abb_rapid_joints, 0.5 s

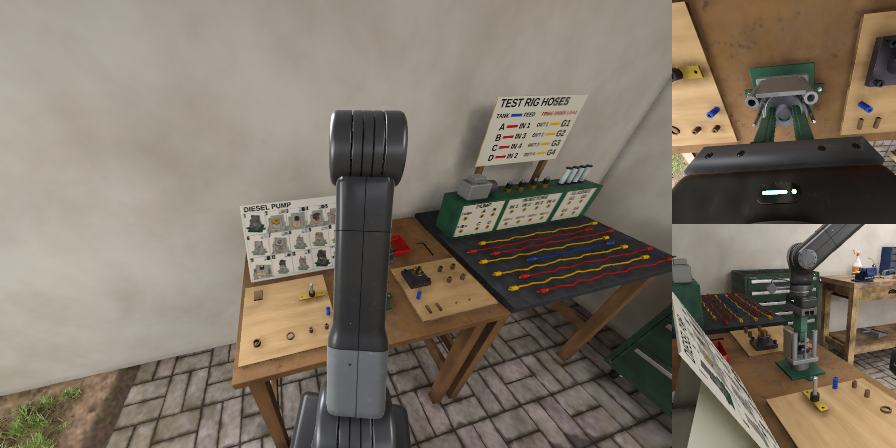R joints -4 32 99 0 49 -18, 491 -38 110, 0 0 -100, 37 -93 0, 23. Torso joints 458. Base. Camera -80 11 700, 83 11 -55, 13 -99 0
MoveAbsJ [-3.6,32.5,98.6,0.0,49.0,-17.9], vmax, fine, tool0;
g_MoveTo 23.4;
Set_torso [458.2];
Set_base [0.0,0.0,0.0];

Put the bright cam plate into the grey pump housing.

MoveAbsJ [-3.5,34.1,99.1,0.0,46.7,-17.9], vmax, fine, tool0;
g_MoveTo 0.0;
Set_base [-0.1,0.1,0.0];
